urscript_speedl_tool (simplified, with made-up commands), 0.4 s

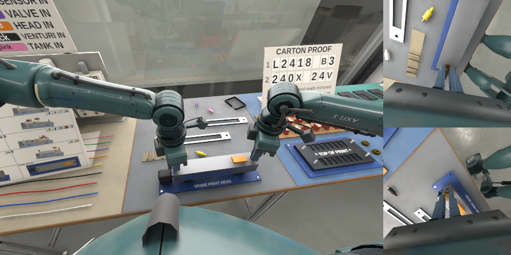R 202 397 277, 1 100 0, -28 0 -96, 10. L -47 397 241, 0 100 0, 27 0 -96, 11. Base. Head -8 45. Camera 1298, 0 70 71, 100 0 0

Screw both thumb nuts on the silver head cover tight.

right: speedl(in_tool([0.000, 0.001, 0.000, 0.00, -0.01, 1.94]), a=5)
right: rq_move(230)
left: speedl(in_tool([0.000, 0.001, 0.000, 0.00, 0.00, 2.02]), a=5)
left: rq_move(230)
set_base([0.000, 0.000, 0.000])
set_head([0.00, 0.00])
